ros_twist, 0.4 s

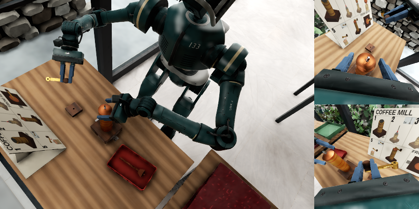R 506 -274 1002, 68 48 -56, 59 -81 1, 20. L 488 -77 975, 28 -73 -62, -93 -37 1, 74. Base. Camera 769 242 1754, -49 -19 -85, -60 78 17

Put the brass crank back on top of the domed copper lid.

right_twist: {linear: {x: 0.000, y: 0.000, z: 0.000}, angular: {x: 0.00, y: 0.00, z: 0.00}}
right_gripper: {position: 0.000}
left_twist: {linear: {x: -0.002, y: 0.005, z: 0.007}, angular: {x: 0.00, y: 0.00, z: 0.00}}
left_gripper: {position: 0.080}
cmd_vel: {linear: {x: 0.000, y: 0.000}, angular: {z: 0.000}}
